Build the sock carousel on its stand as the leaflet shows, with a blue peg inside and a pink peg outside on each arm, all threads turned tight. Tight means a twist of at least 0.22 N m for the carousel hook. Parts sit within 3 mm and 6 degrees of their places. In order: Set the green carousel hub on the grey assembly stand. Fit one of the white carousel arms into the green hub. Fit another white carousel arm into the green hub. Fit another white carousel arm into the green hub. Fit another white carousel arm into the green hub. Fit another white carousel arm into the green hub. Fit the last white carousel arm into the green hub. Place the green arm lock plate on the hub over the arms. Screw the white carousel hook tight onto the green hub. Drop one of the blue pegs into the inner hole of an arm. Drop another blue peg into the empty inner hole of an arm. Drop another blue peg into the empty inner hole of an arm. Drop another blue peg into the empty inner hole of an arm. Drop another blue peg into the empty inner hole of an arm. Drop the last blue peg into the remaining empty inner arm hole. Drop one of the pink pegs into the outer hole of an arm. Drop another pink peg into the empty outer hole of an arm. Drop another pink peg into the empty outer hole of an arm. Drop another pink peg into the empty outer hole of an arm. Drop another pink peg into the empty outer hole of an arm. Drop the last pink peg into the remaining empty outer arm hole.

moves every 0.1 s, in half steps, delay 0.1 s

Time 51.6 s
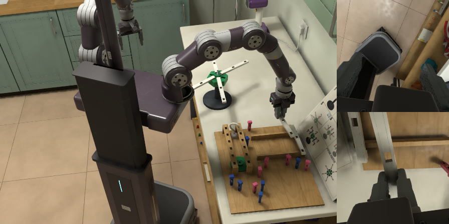C543 R600813574501600500404501472017e560698566 L434778673500600500596500528094e419668630

R415444591500458502500
R417444591500458502500
R417444593500458502500
R417444593502456502500
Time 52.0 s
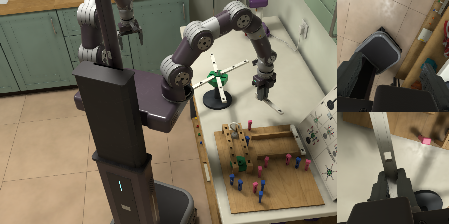C543 R581800596502600499419501441017e547686577 L434778673500600500596500528094e419668630

R417444593502456502500
R417446593502458502500
R416446595502458502500
R417452593500458502500
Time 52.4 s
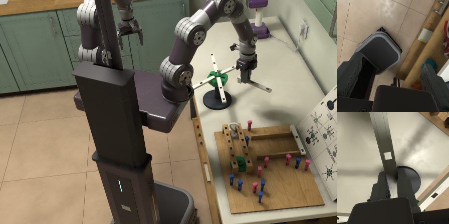C543 R564789616502600500441501419017e533677586 L433778673500600500596500528094e419668630

R427482580500462502500
R442516563502470502500
R468536536502484502500
R489538513502494502500
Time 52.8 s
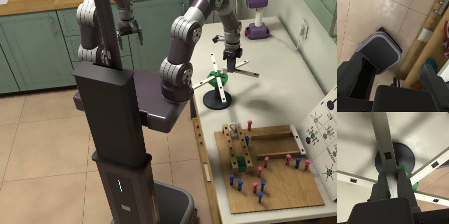C543 R554793627501600499456500410017e527678594 L433778673500600500596500528094e419668630

R498526500
hold
hold
R498498500
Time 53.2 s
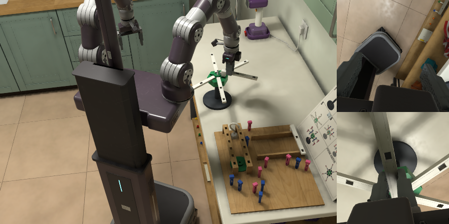C543 R554795627500600500456500410017e528681595 L433778673500600500596500528094e419668630

hold
R498504500
R498508498
R498512498
